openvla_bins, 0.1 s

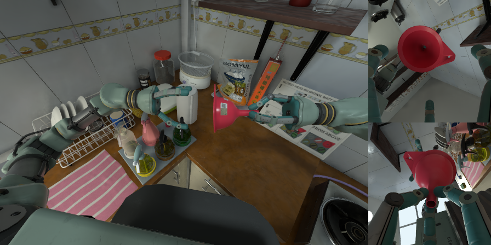R 202 -32 408, -98 -5 20, -5 100 3, 10, tips 0 -10 146, 14 8 145, -11 7 146. L 5 -61 442, 99 9 -8, 11 -74 67, 140, tips 0 78 147, 67 -39 146, -68 -39 146. Base. Head 10 49. Camera 670, 0 -66 -75

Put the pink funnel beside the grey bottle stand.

126 127 130 129 125 131 0 128 128 128 128 128 128 128 128 128 132 129 127 130 130 129 252 128 128 128 128 128 128 128 128 128 128 128 128 128 128
